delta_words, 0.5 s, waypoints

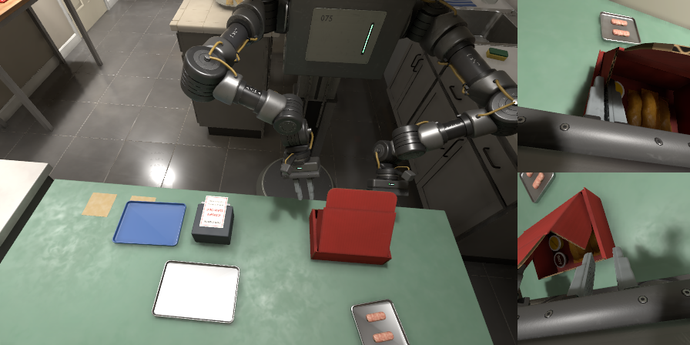R 160 716 424, 23 83 -51, -92 36 17, 26. L 411 746 362, -5 54 -84, -100 -4 3, 3. Base. Camera 866, 1 81 58, 100 -2 0

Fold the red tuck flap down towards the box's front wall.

R left 16 up 16 near 4 tipaway 16 tipright 35 L left 1 tipaway 0 open 2 B500500500
